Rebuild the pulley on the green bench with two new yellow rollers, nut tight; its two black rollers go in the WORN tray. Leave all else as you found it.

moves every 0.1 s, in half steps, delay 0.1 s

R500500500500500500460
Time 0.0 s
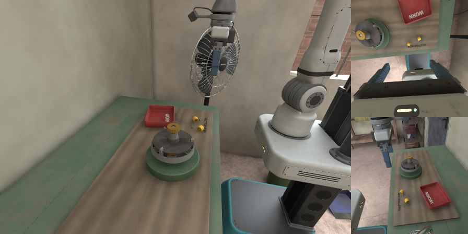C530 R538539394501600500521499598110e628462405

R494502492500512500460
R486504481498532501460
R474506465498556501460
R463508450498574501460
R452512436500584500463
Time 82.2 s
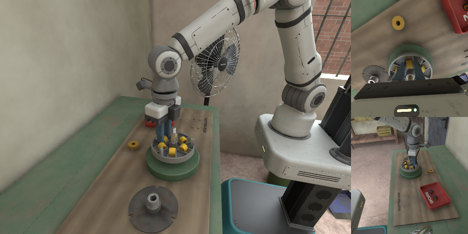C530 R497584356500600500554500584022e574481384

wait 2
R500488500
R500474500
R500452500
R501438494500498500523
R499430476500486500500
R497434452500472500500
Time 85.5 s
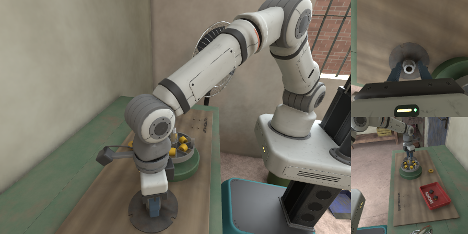C530 R494599311500600500478500598045e564502360

hold
hold
R501500502500500500460
R501500502500500500460
R500500500500500500460
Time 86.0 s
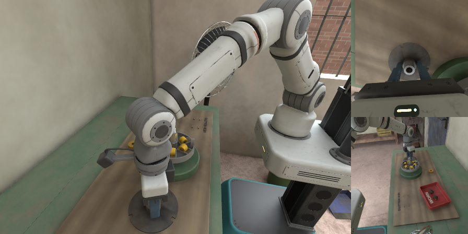C530 R494600311500600500478500598037e563502359

R500500500500500500466
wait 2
R500488500
R500476500
R498458501
R500444503500498500500
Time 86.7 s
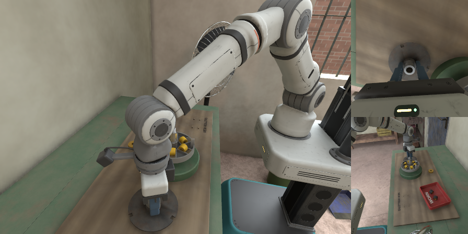C530 R494597311500600500478500598034e564501360

R503426510500490500500
R507414522500482500500
R512412543500478500500
R516414561500476500500
R519420576500476500500
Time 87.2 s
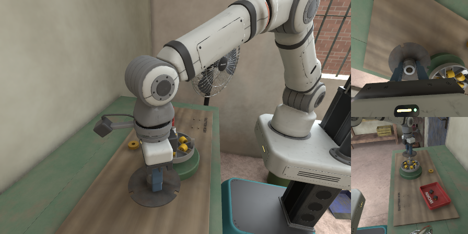C530 R495581316500600500468500595034e569493365

R522428583500476500500
R524438589500476500500
R524444592500476500500
R524456589500476500500
R522472579501476502500
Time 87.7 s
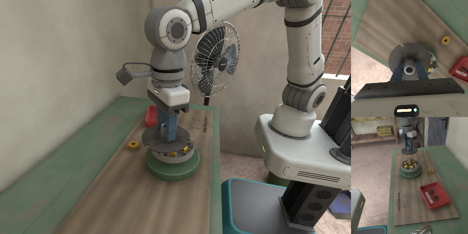C530 R501562339500600499446501584034e582477382

R516494561503476500500
R510510543502476499500
R507520522
R503518508500494500500
R502510499
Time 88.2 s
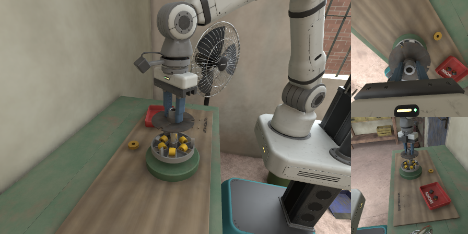C530 R504563351501600500433501574034e585474386

R499504498
R500500500
hold
hold
R503504500500502500500
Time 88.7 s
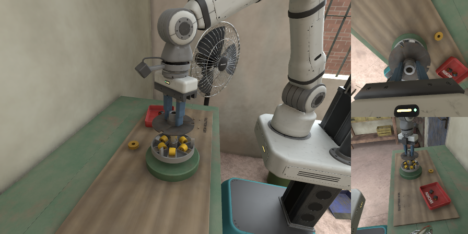C530 R504565351500600500432500573034e585475386

R504510502
R503518500500502500500
R500522500
R500526500
R500530500
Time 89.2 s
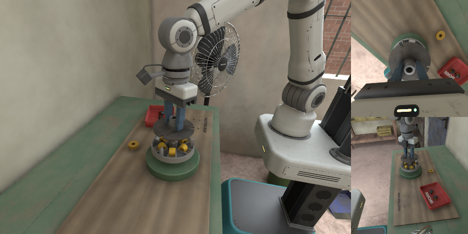C530 R505569351500600500433500574034e584475386

R501532502
R503532500
R501530502
R501524502
R501516502
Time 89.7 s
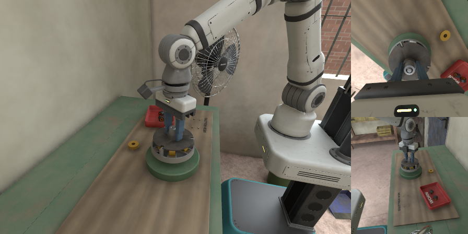C530 R505578351500600500433500574034e581477384

R500510500
hold
hold
R500502500500500500516
hold
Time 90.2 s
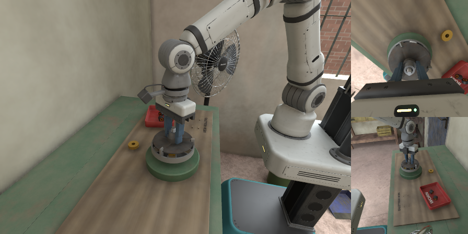C530 R505580351500600500433500574034e580478384

hold
hold
hold
hold
R501492502
R501486502
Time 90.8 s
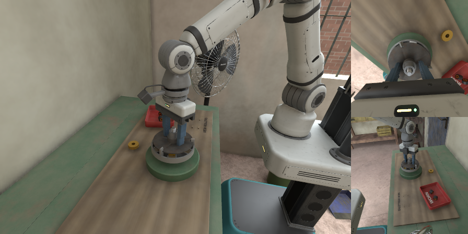C530 R505580351500600500433500574050e580478384

R500474500
R500464500
R500456500
R497454502500498500496
R474456509500480500500
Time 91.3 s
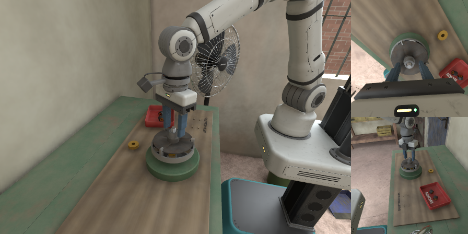C530 R504571351500600500433500574050e583476385

R448464521501458502500
R421492534501436502500
R406520541500422500500
R403546540500416500500
R409560538501414502500
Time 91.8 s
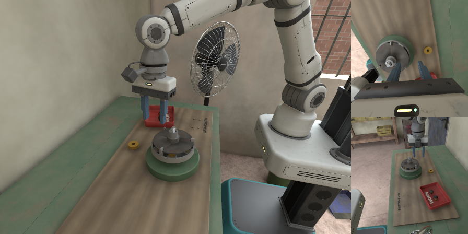C530 R488569358500600500406500535046e574481386

R424570532501414502500
R438576527501416502500
R458572517501426502500
R477560510500442503500
R492542503498466501500
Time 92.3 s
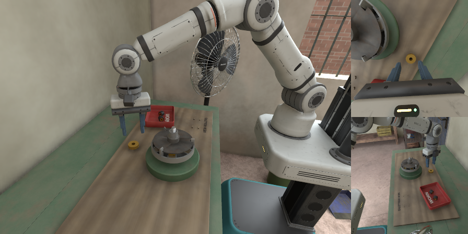C530 R472587365500600500406500466046e557495387

R498528501
R500516500
R502508499
hold
hold
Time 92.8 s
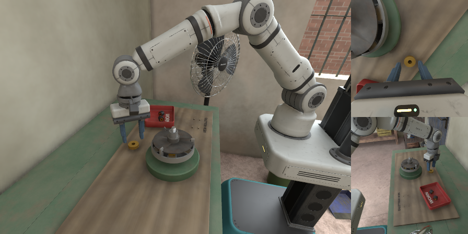C530 R471593365500600499410500457046e554498387

hold
R498506501
R497514500
R497524500
R500530500
R501530502
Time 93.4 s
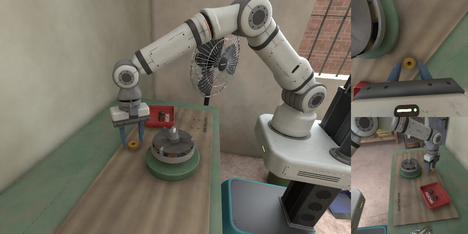C530 R471596365500600499410500457046e553499386

R500524500501500502500
R500514500
hold
R500502500
R500500500500500500460
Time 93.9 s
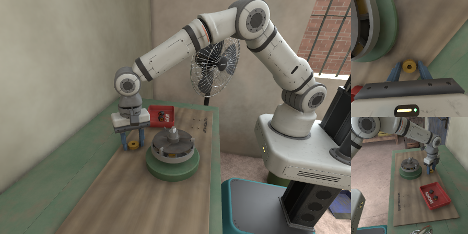C530 R471601365499600500410500457046e552501386

R500500500500500500460
R500500500500500500460
hold
R502500499500500500464
hold
hold
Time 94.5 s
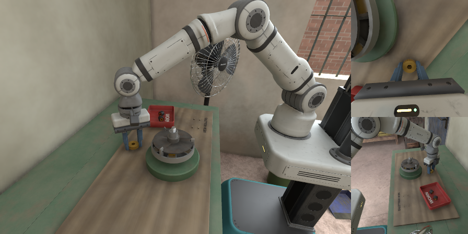C530 R471601365499600500410500457034e552501386

hold
R500492500
R503482500500498500500
R506462498500484500500
R515446494500466500500
R532430486500448500500
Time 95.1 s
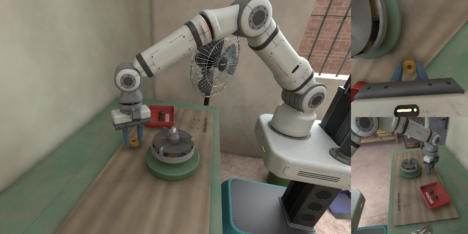C530 R471596365500600500413500450034e553500386

R550420480500438500500
R561416474500432500500
R567418472502432499500
R570424470502432499500
R574426469500432500500
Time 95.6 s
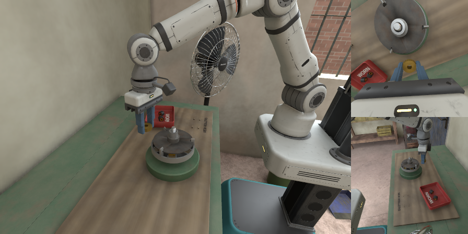C530 R487574358500600500459500409034e570484386

R574434469500430500500
R573444470500432500500
R561466474502442499500
R546488481499456498500
R524508489499474498500
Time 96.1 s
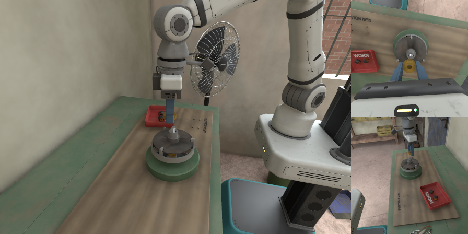C530 R503563352499600500508501400034e583475386

R509518496
R500514500
R500508500
R500502500
hold
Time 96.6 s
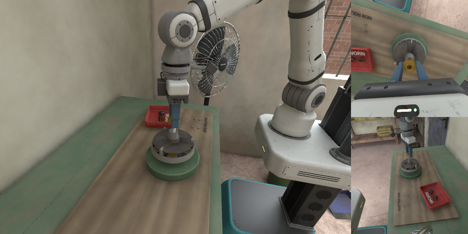C530 R505566351500600500516500401034e584475386

hold
hold
R500504500
R497510500
R497514500
R500514500
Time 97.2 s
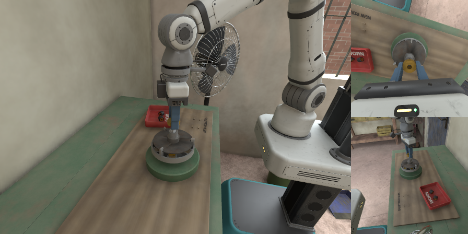C530 R504568351500600500516500401034e584475386

R501514502
R500512500
R500510500
R500508500
R500504500500500500500
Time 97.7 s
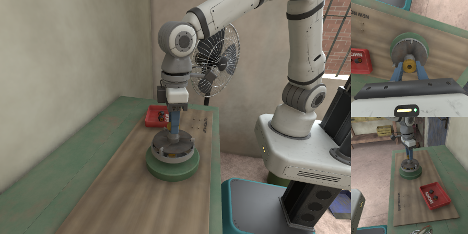C530 R504571351500600500516500401034e583476385

hold
hold
R500504500500530500500
R501504502500564500500
R501504502500594500500
R501504502500610500500
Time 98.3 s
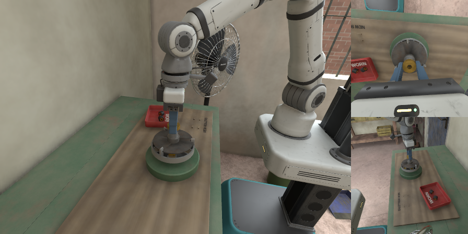C530 R504571351500600500487500401034e583476385

R501504502500616500500
R501504502499618498500
R501504502499620498500
R501504502499620498500
R501504502500618500500
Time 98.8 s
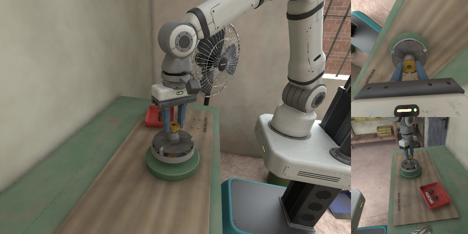C530 R505571351500600500405500469034e583476385

R501504502498618501500
R501504502497620500500
R503504500499620498500
R503504500500620500500
R503504500499618498500
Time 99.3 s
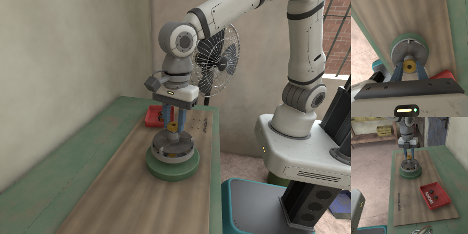C530 R505571351500600500418500557034e583476385

R503504500499618498500
R503504500499620498500
R503504500499620498500
R503504500497620500500
R502504499497618500500
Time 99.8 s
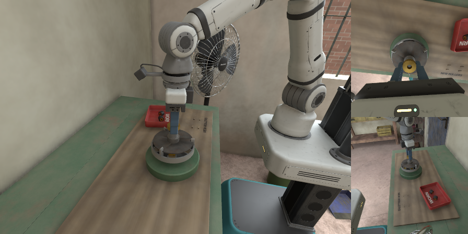C530 R505571351500600501508499600034e583476385

R502504499497618500500
R500504500497620500500
R500504500497620500500
R500502500497620500500
R500500500498618501500
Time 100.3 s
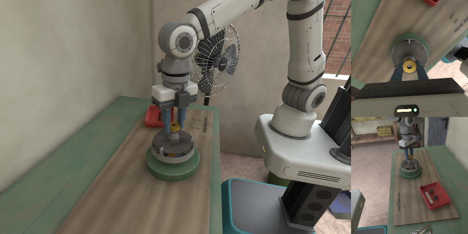C530 R505571351500600501590499544034e583476385

R500500500498618501500
R500498500498618501500
R500498500498616501500
R501498502498610501500
R501498502498588501500
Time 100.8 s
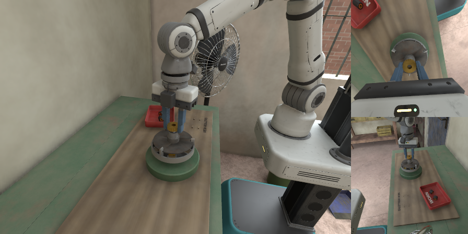C530 R504571351500600501584500446034e583476385

R501498502498560501510
R501498502500530500509
hold
hold
R500500500
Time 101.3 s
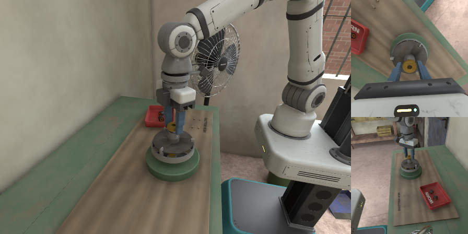C530 R505571351500600500559500419043e583476385

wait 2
R502500499500470500500
R503502500500436500500
R501502502500408500500
R500500500500394500500
R500500500500386500500
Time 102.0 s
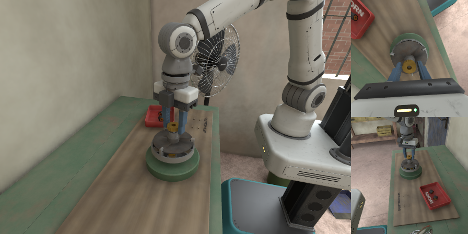C530 R505571351500600500585500447043e583476385

R500500500500384500500
R500500500500384500500
R500500500500384500500
R502500499501382502500
R500500500501382502500
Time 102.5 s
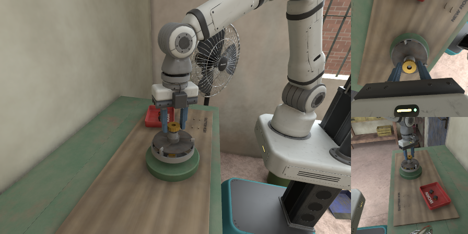C530 R505571351500600500590500544043e583476385

R500498500500384500500
R500500500500384500500
R500500500500384500500
R500500500500384500500
R500500500500384500500
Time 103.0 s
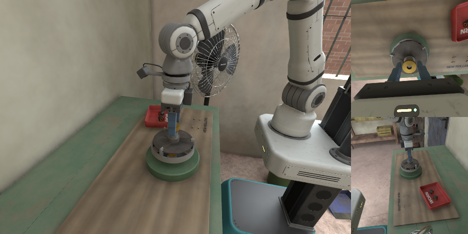C530 R505571351500600500498500600043e583476385

R501500502501384502500
R500498500501384502500
R500498500500384500500
R500500500500382500500
R500500500501382502500
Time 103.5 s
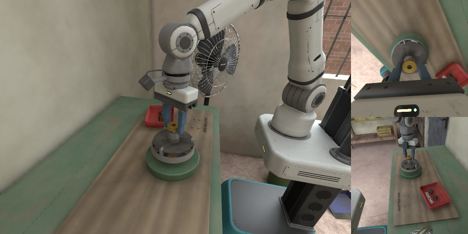C530 R505571351500600500419500559043e583476385

R500500500501384502500
R500500500501384502500
R500500500500384500500
R500498500500384500500
R500500500501384502500
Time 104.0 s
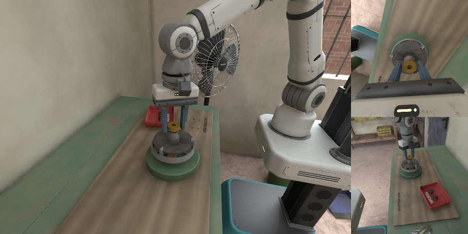C530 R505571351500600500412500452043e583476385

R501500502501384502500
R502500499501386502500
R500498500500392500500
R500500500500414500500
R500500500500442500500
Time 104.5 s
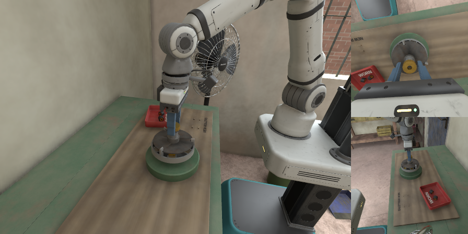C530 R505571351500600500491500400043e583476385

R500500500500470500500
hold
hold
R500500500500500500460
R502500499500500500460
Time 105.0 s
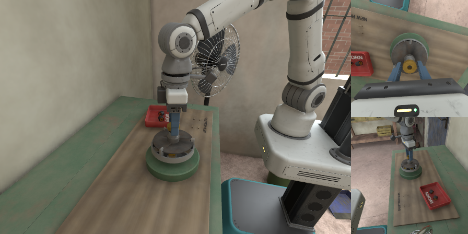C530 R505571351500600500511500401043e583476385

R500500500500500500461
hold
hold
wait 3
R501500502500532500500
R501500502500564500500
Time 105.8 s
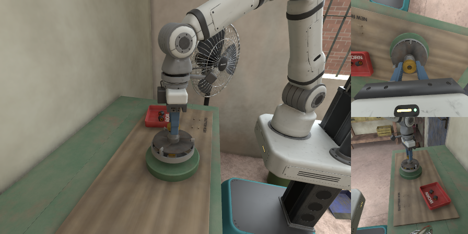C530 R505571351500600500511500401034e583476385

R501500502500592500500
R501500502500606500500
R501500502500616500500
R501500502500618500500
R501500502499618498500
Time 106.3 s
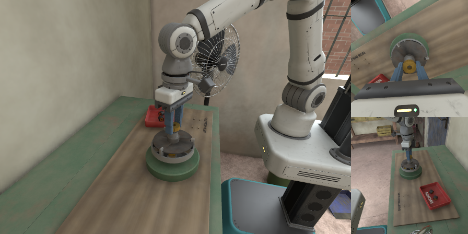C530 R505572351500600500438500422034e583476385

R501500502499616498500
R501500502499616498500
R501500502499618498500
R501500502499618498500
R501500502499618498500
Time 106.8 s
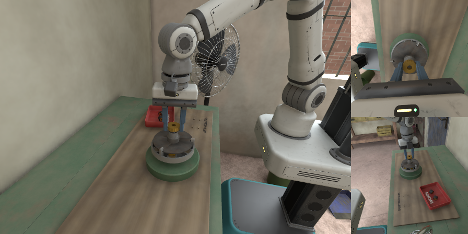C530 R505572351500600500401500513034e583476385

R501500502497618500500
R501500502497618500500
R501500502497618500500
R501500502499618498500
R503500500499618498500
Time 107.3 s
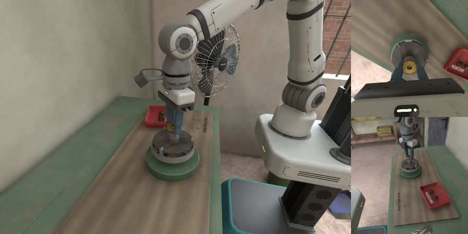C530 R505572351500600500460499592034e583476385

R503500500497616500500
R503500500497616500500
R503500500497618500500
R503500500497618500500
R503500500497618500500
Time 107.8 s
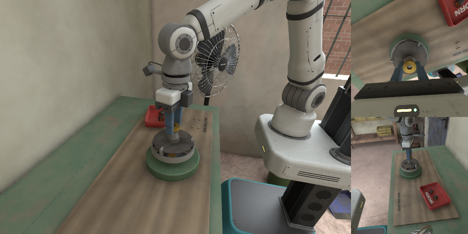C530 R505572351500600501558499582034e583476385

R503500500497616500500
R500500500498616501500
R500500500498618501500
R500500500498618501500
R500500500498614501500
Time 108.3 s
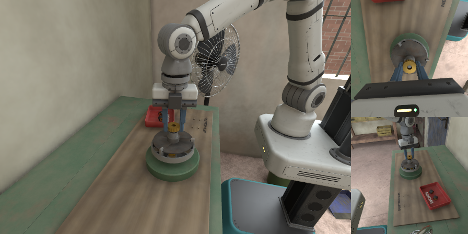C530 R505572351501600501598500482034e582476385

R500500500498608501500
R500498500498586501500
R500498500498558501510
R500498500498530501509
hold
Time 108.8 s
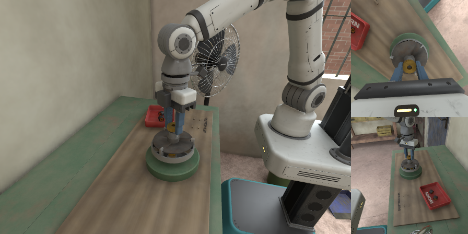C530 R505572351500600500560500420039e583476385

hold
hold
hold
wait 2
R503500500500470500500
R503500500501436502500
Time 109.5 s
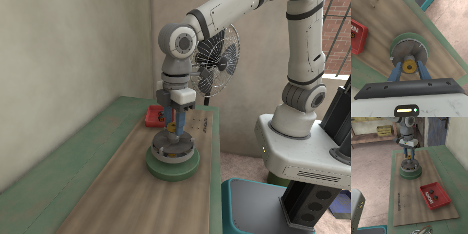C530 R505572351500600500560500420043e583476385

R501500502501408502500
R500500500500394500500
R500500500500386500500
R500500500500384500500
R500500500501384502500
